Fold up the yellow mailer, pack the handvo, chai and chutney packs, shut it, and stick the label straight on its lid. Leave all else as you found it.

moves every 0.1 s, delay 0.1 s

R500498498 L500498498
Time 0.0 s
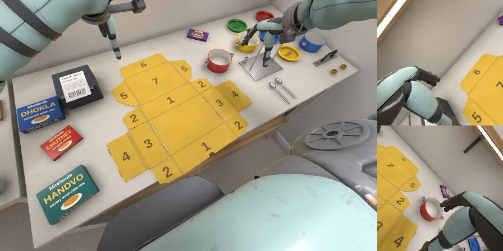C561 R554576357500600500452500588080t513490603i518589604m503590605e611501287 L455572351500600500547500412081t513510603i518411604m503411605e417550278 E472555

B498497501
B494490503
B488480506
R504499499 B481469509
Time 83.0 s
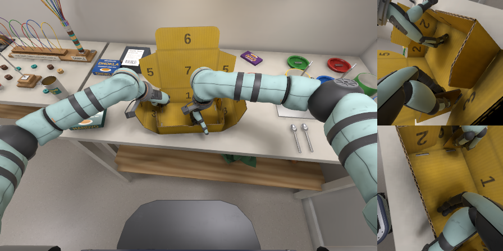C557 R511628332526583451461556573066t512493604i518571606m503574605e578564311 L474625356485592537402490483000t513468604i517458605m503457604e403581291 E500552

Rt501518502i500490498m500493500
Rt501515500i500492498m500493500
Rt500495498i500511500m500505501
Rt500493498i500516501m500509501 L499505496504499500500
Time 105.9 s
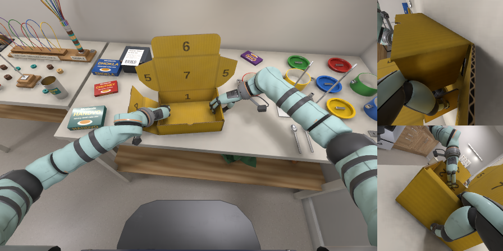C557 R531629351478598500402478498010t513534603i518555605m503557605e597587291 L474628352481561577403499476000t510468604i518459605m504458604e401599270 E500552

Rt502517493i499485495m501491497
hold
Rt502518492i499484494
Rt502519491m500491496
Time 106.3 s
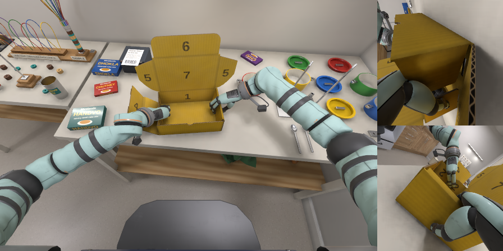C557 R531629351478598500402478498008t513534603i518555605m504556605e597587291 L474628352481561577403499476000t510468604i518459605m504458604e401599270 E500552

Rt502520490i499483493
Rt502516493i500487495m500493497
Rt501505498i500496499m500498499
Rt500499500i500501500m500501500
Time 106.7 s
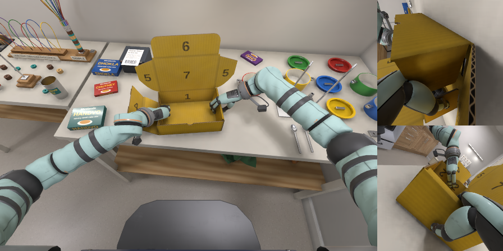C557 R531629351478598500402478498008t513534603i517554605m504556605e597587291 L474628352481561577403499476000t510468604i518459605m504458604e401599270 E500552

Rt500499500i500501500m500501500
Rt500498500i500501500m500501500
Rt500498500i500501500m500502500
Rt500492501i500505500m500505500
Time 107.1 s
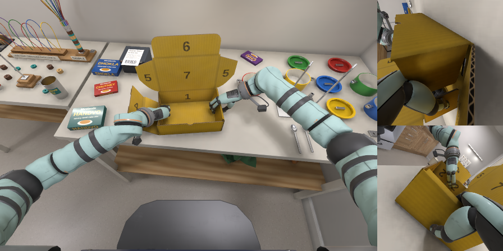C557 R531629352478598500403478498014t513531603i517558605m504559605e597587291 L474628352481561577403499476000t510468604i518459605m504458604e401599270 E500552

Rt500483501i500510500m500510500
Rt500485501i501511499m500510499 Lt506470484
Ri501509499m500508499
Rm500505499
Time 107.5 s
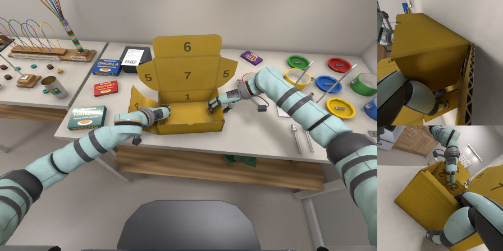C557 R531629352478597500403478498040t513517604i518569605m504570605e597587291 L474628352481561577403499476000t510468604i518459605m504458604e401599270 E500552

Rt500498500i500501500m500502500
R499499499500500499500i500497501m500499500
R497499499500500494500i500496501
R495499499500500490500i500496500m500497500
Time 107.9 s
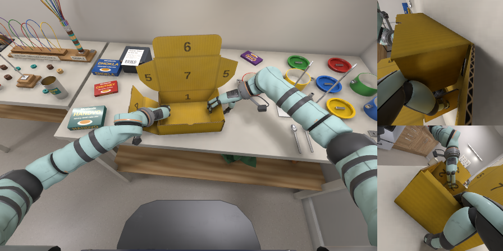C557 R530629351479598500402479498045t513514604i518571605m504573605e597586292 L474628352481561577403499476000t510468604i518459605m504458604e401599270 E500552

R493499499501500488500i500496500m500496500
R493498499501500487500m500496500e495486513
R495499498500500485500m500495500
R497500499500500484500i499498500
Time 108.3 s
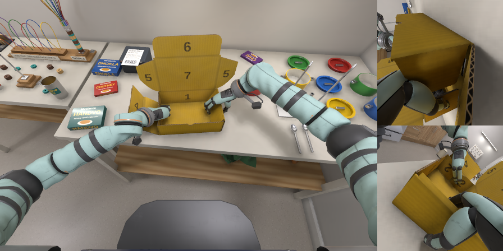C557 R528629351498600500400498498041t513514604i518568605m504569605e595580297 L474628352480561577403499476000t510468604i518459605m504458604e401599270 E500552

R499500499500500489500
Ri500501500m500498501
R500499499
hold
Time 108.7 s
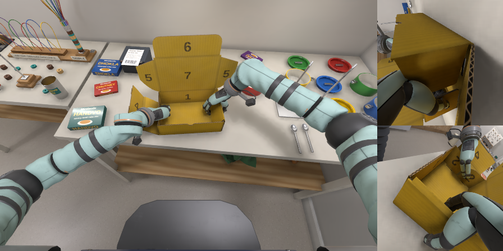C557 R528629351511599501401511498040t513514604i517567605m504566605e593578299 L474628352481561577403499476000t510468604i518459605m504458604e401599270 E500552

Ri500499500
Rt500502500i500497500
R502499499500499500500t500504500i500495500
Ri500495500
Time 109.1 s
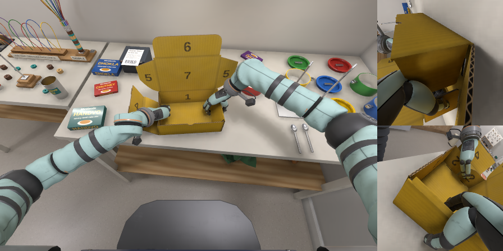C557 R528629351511599501401511497037t513515604i518565605m504565606e593578299 L474628352481561577403499476000t510468604i518459605m504458604e401599270 E500552

R502499499500499500500t500504500i500495500
Rt500503500i500501500
Rt500503500i500501500
Rt500503500
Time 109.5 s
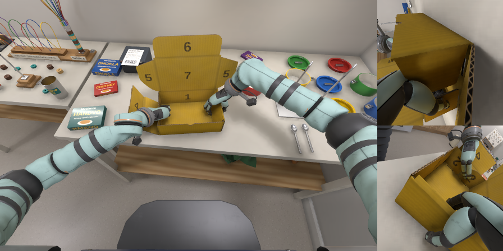C557 R529630351511599501401511496033t513519604i518564605m504565606e593578299 L474628352481561577403499476000t510468604i518459605m504458604e401599270 E500552

Rt500503500
Rt500503500
Rt500503500
R500498499500500501500t500503500
R502498499500500505500t500503500
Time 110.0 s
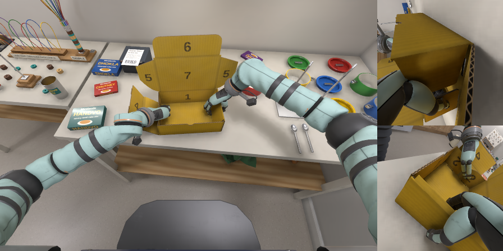C557 R529629351510599501401510496029t513523604i518565605m504565606e593578299 L474628352481561577403499476000t510468604i518459605m504458604e401599270 E500552

R503498500500500509500t500503500
R504498500500500511500
R504498499500500512500t500502500
R503497499500500512500t500503500
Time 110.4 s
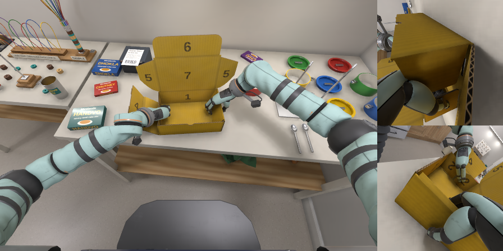C557 R529629351495600500400495496026t513526604i518565605m504566606e596582295 L474628352481561577403499476000t510468604i518459605m504458604e401599270 E500552

R503497499500500511500
R504498499500500511500t500503500
R504498499500500511500t500503500
R503498500500500510500t499503500
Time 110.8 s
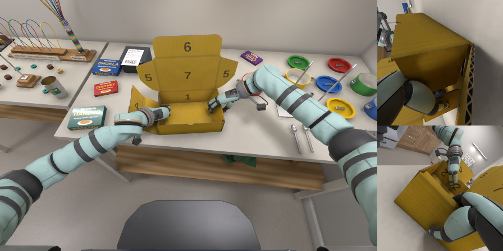C557 R530628351478597500403478496024t513529604i518565605m504566606e597586291 L474628352481561577403499476000t510468604i518459605m504458604e401599270 E500552

R503499500500500509500t499503500 Lt507470484m500509495
R502498499500500505500t500503500
Rt501505498i500495499m500496499 Lm501507496
Rt502517492i500486497m500492497 Lm502504498
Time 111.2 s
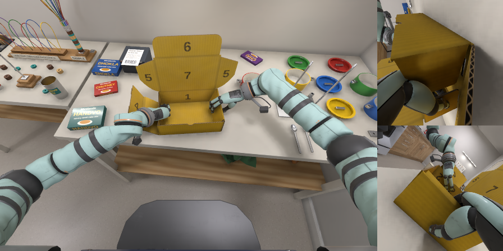C557 R531628351470595499405470496021t513531604i518565605m504566606e597588290 L474628352481561576403499476000t510468604i518459605m502457605e401599270 E500552

Rt504527485i499479494m500488496
Rt504528484i499480494m500489497 Lm501507496
R499498499500500501500
Rt504527484
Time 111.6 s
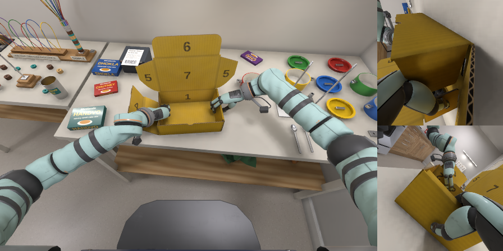C557 R531629351471596499404471497009t513535603i517557604m503558604e597587290 L474628352481561577403499476000t510468604i518459605m503457604e401599270 E500552

hold
R499497499500500499500i500486496
R497497499500500493500
R496498499500500488500
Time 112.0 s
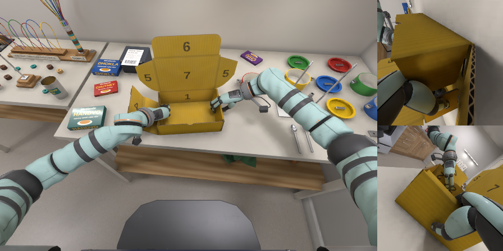C557 R531629351476597499403476497008t513537602i518556604m503558604e597586291 L474628352480561577403499476000t510468604i518459605m503457604e401599270 E500552

R495498499500500486500t504527485i499484495m500493498
R495498499500500485500
R496498499501500485500
R497499499501500489500
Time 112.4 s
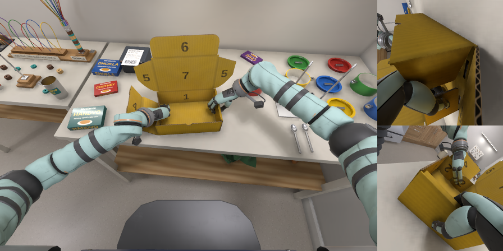C557 R530629352498600500400498497004t513538602i517554604m503556603e596581296 L473628352480561577403499476000t510468604i518459605m503458604e401599270 E500552

R499498499500500498500t504526485i500485495m500494499
R500498499499500506500
R501498499500500509500t504528484
R501498499500500508500
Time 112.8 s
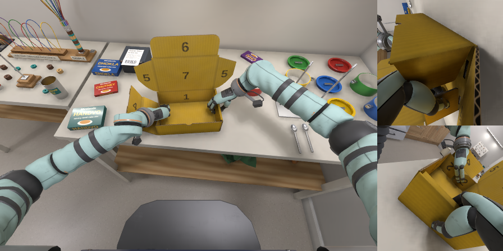C557 R530629351494600500400494497003t513538603i517554604m503555604e596582295 L474628352480561577403499476000t510468604i518459605m503458604e401599270 E500552

Rt504528483i500484494m501493498
hold
hold
R501502499500500505500t503524486i499485495m500494498
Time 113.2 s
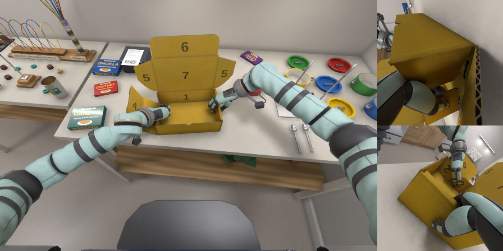C557 R530629351490600500401490497003t513539603i518554604m504556604e597582294 L473628352480561577403499476000t510468604i518459605m503458604e401599270 E500552

R501507499500500509500t502520489i499488496m500495498 Lt505470484m501506497
R501510499500500508500t501517491i499490497m500496499
R501514499500500506500t501515492i500491497m500497499
R501518499t502514493i500492498
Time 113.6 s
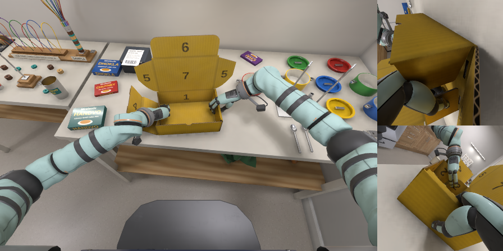C557 R530630352478598500402478497004t513538603i518554604m504556604e596586293 L473628353480561577403499476000t510468604i518459605m503457605e401599271 E500552

R501522499t502514494i500493498
R501522499t502513495i499494499
R501520499499499501500t502513495m500498500
Rt502513495
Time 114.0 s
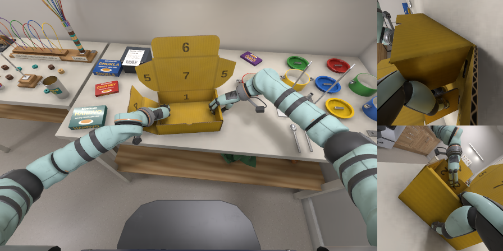C557 R530631353479598500402479497005t512537603i517554604m504555604e596587294 L474628354480561577403499476000t510468604i518459605m503457605e402599272 E500552

Rt502513495i500495499
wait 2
R501511499500499496500t502512496
R501505499500499492500
R500504499499500495500
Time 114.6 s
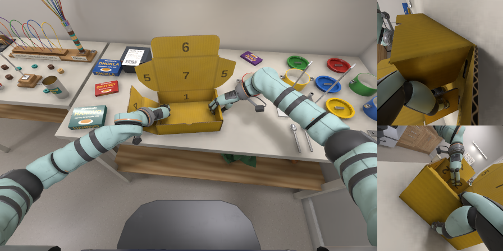C557 R530631352485599500401485497004t512538603i518555604m504556605e596585294 L474628353480561577403499476000t510468604i518459605m503458605e402599271 E500552

L501500500
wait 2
Lt504477490i498515492m501505498
Lt501492498i499505498m500502500
Lt500501500i500499500m500499500
Lt500501500i500499500
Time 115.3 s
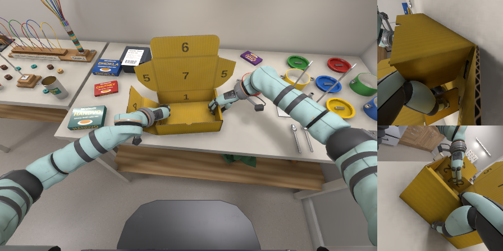C557 R530631352486599500401486497004t512538603i518555605m504556605e596585294 L474628352480561577403499476000t510469604i518458605m503457605e401600271 E500552

Lt500501499i500498499m500498499
Lt500502500i500498500m500497500
Lt501505500i500492500m500493500
Lt502511500i500486500m500488500
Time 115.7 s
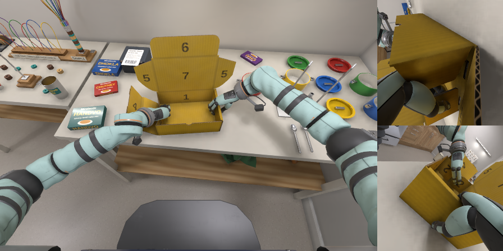C557 R530631352486599500401486497004t512538603i518555605m504556605e596585293 L474628352480561577403499476004t510471604i518456605m503455605e401599271 E500552

Lt503518499i500483500m500487500
Lt503523499i500482501m501485501
Lt503527498i500482501m501483501
Lt502526497i500484500m501482501
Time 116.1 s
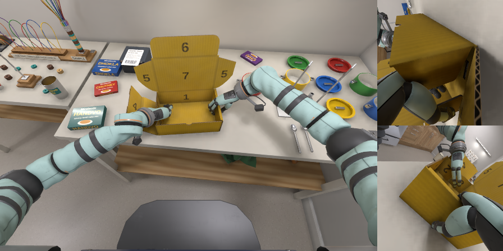C557 R530631352486599500401486497004t512538603i518555605m504556605e596585293 L474628352480561577403499476042t513491604i518436606m503439605e401599271 E500552

Lt503520497m500487500
Lt502513497
Lt501505499
Lt501500500
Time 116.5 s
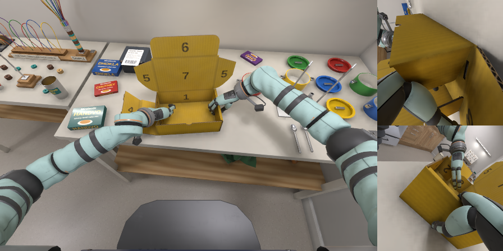C557 R530631352486599500401486497004t512538603i518555605m504556605e596585293 L474628352480561577403499476078t515514601i518423605m503423606e401599271 E500552

Lt501497501m500499500
Lt500494501
Lt500492502
Lt500491501
Lt499493501
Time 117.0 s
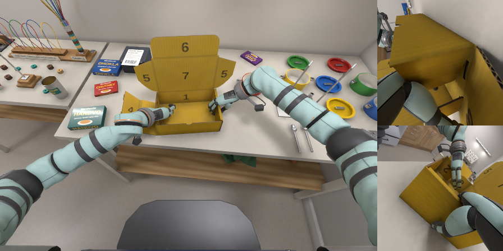C557 R530631352486599500401486497004t512538603i518555605m504556605e596585293 L474628352480561577403499476072t515507603i518423605m503422606e401599271 E500552

hold
Lt498498500
hold
L500497500t499499500
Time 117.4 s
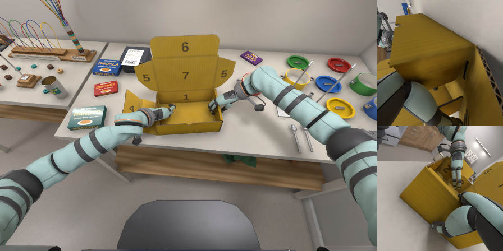C557 R530631352486599500401486497004t512538603i518555605m504556605e596585293 L474628352480561577403499476066t513501603i518423605m503422606e401599271 E500552

L500485500t499499500
L500472500t499498500
L499467500498500498500t500499501
L498466500496501496500t500499501
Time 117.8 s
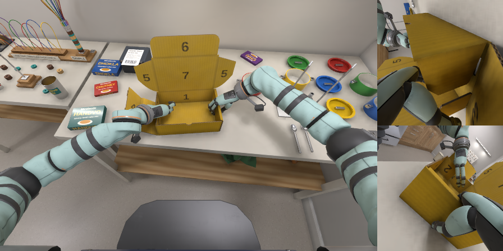C557 R530631352486599500401486497004t512538603i518555605m504556605e596585293 L474620352481561577403499476065t512500603i518423605m503422606e399596274 E500552

L495466499492503492500
L490467498487504489500
L483470496486503488500
L477476494486503488500
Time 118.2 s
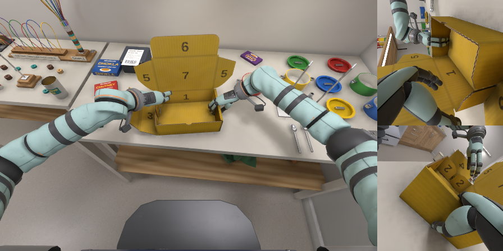C557 R530631352486599500401486497004t512538603i518555605m504556605e596585293 L472608352490572569402507479064t512499604i518423605m503422606e393586277 E500552

L473480492485504488500
L471484492485504488500e475467486
L469486492486503487500e479475482
L468488492486503487500e483482482
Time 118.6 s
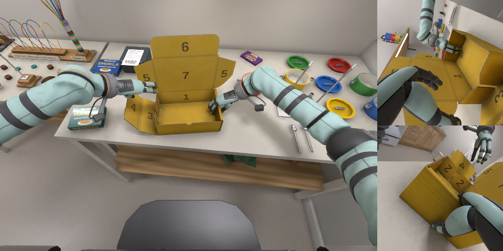C557 R530631352486599500401486497005t512538603i518555605m504556605e596585293 L460599347510586550404522482064t512499604i518423605m503422606e379568271 E500552

L467491493485504488500
L467495493485504488500
L468501493486503488500
L469507494486503488500
